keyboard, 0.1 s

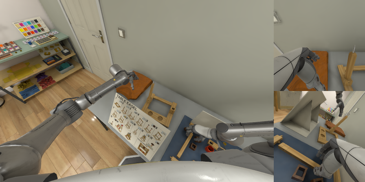R 388 758 187, -7 99 -7, -73 0 69, 34, tips 14 25 134, 25 75 136, 7 76 135, -11 76 132. L -14 610 563, 38 91 -15, -20 -8 -98, 104, tips 9 10 133, 25 -112 135, 6 -113 135, -11 -113 131. Base. Camera 824, 0 78 62, 100 0 0

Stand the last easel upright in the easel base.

R> a1 f7
